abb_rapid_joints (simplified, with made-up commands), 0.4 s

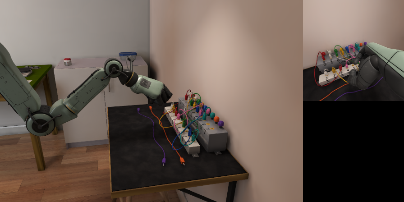R joints -2 17 112 -6 -77 56, 724 44 146, 44 42 -79, 73 -68 5, 10, tips 22 36 128, 23 77 130, 8 52 90, -14 48 80. Torso joints 538. Base. Camera 443 -872 529, 24 90 -38, 97 -25 0
MoveAbsJ [-2.4,17.2,112.4,-6.1,-77.3,55.8], v10, fine, tool0;
g_MoveTo 9.9;
Set_thumb [21.7,35.5,128.3];
Set_index [23.4,76.6,130.4];
Set_middle [8.2,52.4,89.7];
Set_ring [-13.7,48.3,79.7];
Set_torso [537.6];
Set_base [0.0,0.0,0.0];

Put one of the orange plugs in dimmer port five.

MoveAbsJ [-6.1,16.4,109.9,1.6,-76.4,45.5], v300, fine, tool0;
g_MoveTo 10.1;
Set_thumb [21.4,34.7,128.3];
Set_index [23.4,76.4,130.4];
Set_middle [8.2,53.3,89.2];
Set_ring [-13.7,48.3,79.8];
